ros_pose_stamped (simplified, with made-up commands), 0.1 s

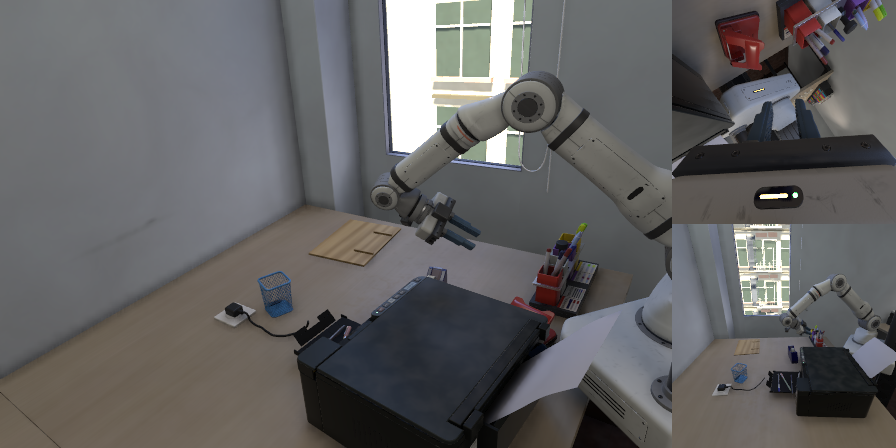R 395 266 237, -43 -74 -52, 58 -67 47, 28. Base. Camera -523 786 785, 88 -19 -43, -26 -96 -9
pose: {position: {x: 0.3953, y: 0.2662, z: 0.2371}, orientation: {x: 0.848, y: 0.197, z: -0.338, w: 0.357}}
gripper: {position: 0.0279}
base: {forward: 0.0000, left: 0.0000, turn_left: 0.000}

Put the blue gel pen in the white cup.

pose: {position: {x: 0.3888, y: 0.3351, z: 0.2349}, orientation: {x: 0.906, y: 0.083, z: -0.277, w: 0.310}}
